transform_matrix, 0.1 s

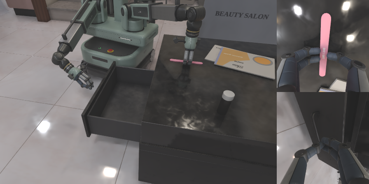R 601 156 234, -3 81 -59, -3 59 81, 0, tips 0 -4 144, 12 4 146, -12 4 146. L 405 656 435, 0 0 -100, -97 -25 1, 14, tips 0 18 129, 12 -13 130, -12 -13 130. Camera 1281 804 944, -69 -33 -64, -44 90 1
right matrix: -0.999 -0.025 -0.031 0.601 -0.040 0.590 0.806 0.156 -0.002 0.807 -0.591 0.234; gripper: 0.000; thumb: 0.000 -0.004 0.144; index: 0.012 0.004 0.146; middle: -0.012 0.004 0.146
left matrix: 0.248 -0.969 -0.005 0.405 -0.969 -0.248 -0.002 0.656 0.001 0.005 -1.000 0.435; gripper: 0.014; thumb: 0.000 0.018 0.129; index: 0.012 -0.013 0.130; middle: -0.012 -0.013 0.130

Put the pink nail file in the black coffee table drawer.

right thumb: 0.000 -0.003 0.144
left matrix: 0.248 -0.969 -0.006 0.406 -0.969 -0.248 -0.002 0.655 0.001 0.006 -1.000 0.438; gripper: 0.000; thumb: 0.000 0.014 0.128; index: 0.012 -0.010 0.129; middle: -0.012 -0.012 0.130
